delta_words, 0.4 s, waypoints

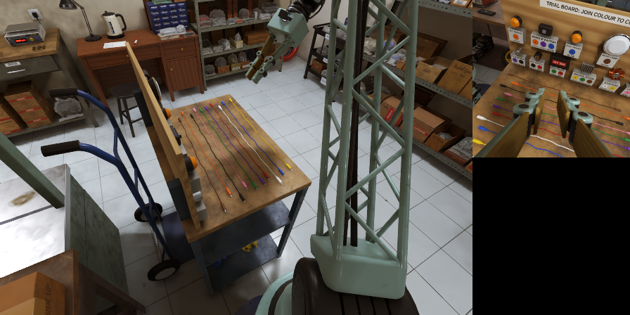R 70 396 812, -60 66 -46, -62 -1 79, 24. Camera 1585, 0 73 69, 100 0 0

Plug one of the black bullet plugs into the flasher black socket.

R left 29 down 86 near 75 tipaway 1 ccw 27 tipright 2
